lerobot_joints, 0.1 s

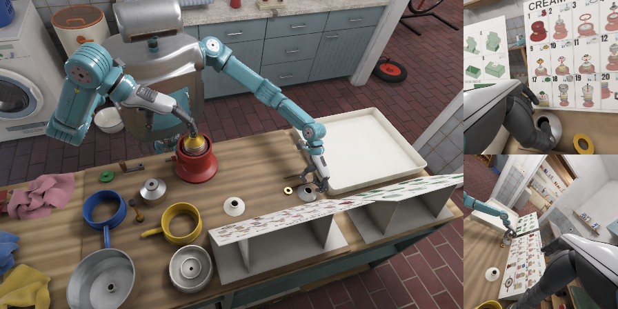R joints 114 23 -40 72 84 -99 1, 558 -121 1274, 11 13 -99, 64 75 17, 96, tips 15 -12 123, 21 106 124, 4 106 125. L joints 70 35 -40 48 67 -51 21, 729 335 864, 13 -48 -87, -97 -26 1, 26, tips 16 -19 107, 16 -76 108, 7 -43 74. Torso joints 238. Base. Camera 1018 -246 1767, -51 35 -79, 52 85 4
{"right_j1.pos": 113.6, "right_j2.pos": 23.3, "right_j3.pos": -40.4, "right_j4.pos": 71.8, "right_j5.pos": 83.6, "right_j6.pos": -98.5, "right_j7.pos": 1.0, "right_grip.pos": 100, "right_thumb_x.pos": 15.0, "right_thumb_y.pos": -12.0, "right_thumb_z.pos": 123.1, "right_index_x.pos": 21.2, "right_index_y.pos": 105.7, "right_index_z.pos": 124.2, "right_middle_x.pos": 4.1, "right_middle_y.pos": 106.3, "right_middle_z.pos": 125.3, "left_j1.pos": 70.1, "left_j2.pos": 34.5, "left_j3.pos": -39.8, "left_j4.pos": 48.1, "left_j5.pos": 67.2, "left_j6.pos": -50.9, "left_j7.pos": 21.0, "left_grip.pos": 27, "left_thumb_x.pos": 16.0, "left_thumb_y.pos": -18.5, "left_thumb_z.pos": 106.7, "left_index_x.pos": 16.2, "left_index_y.pos": -75.6, "left_index_z.pos": 107.5, "left_middle_x.pos": 6.6, "left_middle_y.pos": -43.3, "left_middle_z.pos": 73.9, "t1.pos": 238.4, "forward.pos": 0.0, "left.pos": 0.0, "turn_left.pos": 0.0}

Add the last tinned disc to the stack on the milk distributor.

{"right_j1.pos": 113.6, "right_j2.pos": 23.3, "right_j3.pos": -40.4, "right_j4.pos": 71.8, "right_j5.pos": 83.6, "right_j6.pos": -98.5, "right_j7.pos": 0.9, "right_grip.pos": 100, "right_thumb_x.pos": 15.0, "right_thumb_y.pos": -12.0, "right_thumb_z.pos": 123.1, "right_index_x.pos": 21.2, "right_index_y.pos": 105.6, "right_index_z.pos": 124.3, "right_middle_x.pos": 4.0, "right_middle_y.pos": 106.3, "right_middle_z.pos": 125.3, "left_j1.pos": 70.0, "left_j2.pos": 34.1, "left_j3.pos": -39.8, "left_j4.pos": 47.2, "left_j5.pos": 66.8, "left_j6.pos": -50.1, "left_j7.pos": 20.7, "left_grip.pos": 27, "left_thumb_x.pos": 16.3, "left_thumb_y.pos": -18.3, "left_thumb_z.pos": 107.6, "left_index_x.pos": 16.0, "left_index_y.pos": -75.6, "left_index_z.pos": 107.5, "left_middle_x.pos": 6.6, "left_middle_y.pos": -43.3, "left_middle_z.pos": 74.0, "t1.pos": 238.5, "forward.pos": -0.1, "left.pos": 0.0, "turn_left.pos": 0.0}
